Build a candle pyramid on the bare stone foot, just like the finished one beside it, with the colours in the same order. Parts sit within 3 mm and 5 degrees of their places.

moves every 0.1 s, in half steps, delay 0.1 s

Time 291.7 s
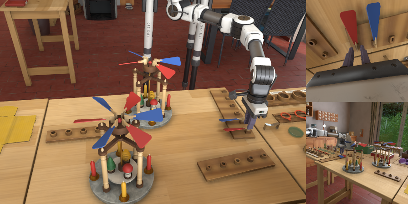C536 R599665438506600502489499599020e602595527

R503520501
R500512500500500500480
R500508500
hold
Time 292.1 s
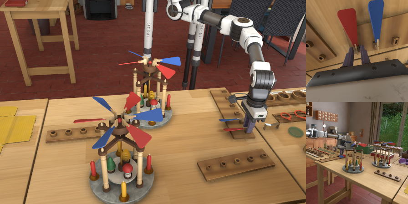C536 R599668438505600502489499599020e601597527

R500502500
hold
hold
hold
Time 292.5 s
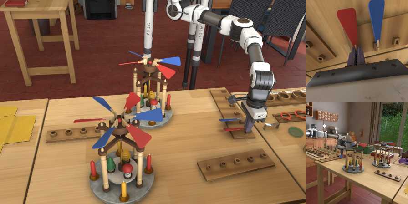C536 R599668438505600502489499599003e601597527

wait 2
R500482500
R498460501500502500500
R490436504500510500500
R478422507501518502500
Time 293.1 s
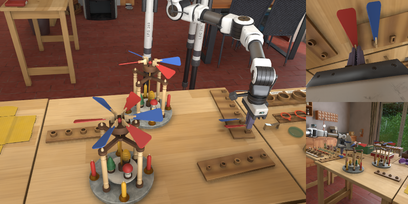C536 R598660438506600502492499600003e602593527

R463412512503526501500
R448412519503532501500
R437416523501538502500
R431420525502542503500
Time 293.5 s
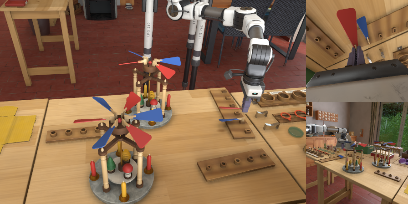C536 R588641442505600501516498599003e603583530

R426424525504544502500
R423428527504548502500
R421430528503550501500
R421432528501552502500
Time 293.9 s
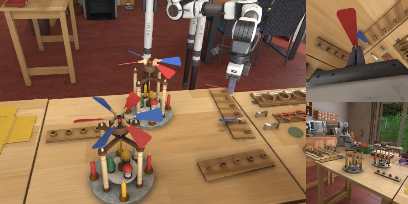C536 R571625447505600501549497587003e602575531

R419432530502554503500
R419432530504554502500
R418432528504554502500
R418432528501556502500
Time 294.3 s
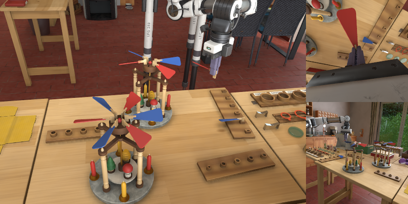C536 R554610454503600501580497560003e598568529

R419434530501554502500
R416436532501554502500
R411444532502552503500
R410452533501550502500
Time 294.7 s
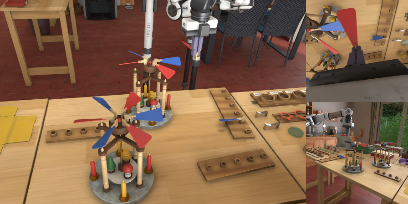C536 R535596461502600501597498523003e592562526

R405466534501548502500
R401484534501544502500
R404514535501540502500
R411540532501536502500
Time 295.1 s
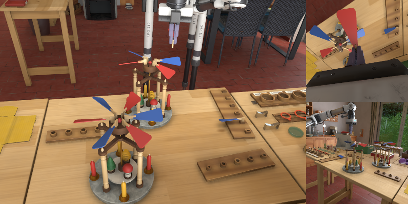C536 R514593468502600501599498489003e583561519

R428558524501532502500
R447564517501526502500
R469556510499516503500
R489540505498508501500
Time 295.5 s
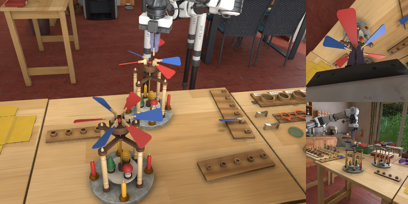C536 R502605472501600501595500470003e579568514

R498522501
hold
R500500500
hold
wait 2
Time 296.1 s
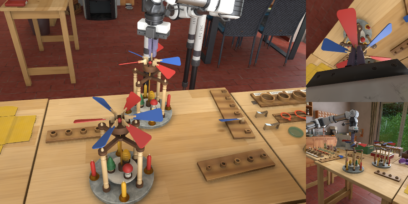C536 R502608473501600500595500469003e580569514

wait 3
R500504500
R499506498
R499506498499500498500
R500504500
R500502500
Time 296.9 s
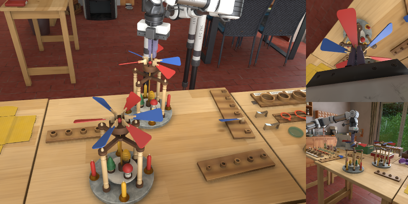C536 R502609472501600500595499469003e580569514

hold
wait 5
R500500500501500502500
hold
hold
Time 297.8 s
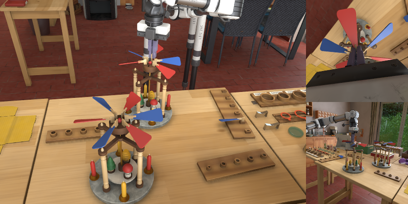C536 R502609472501600500595499469003e580570514

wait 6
R500502500
R500506500
R500510500
R500512500
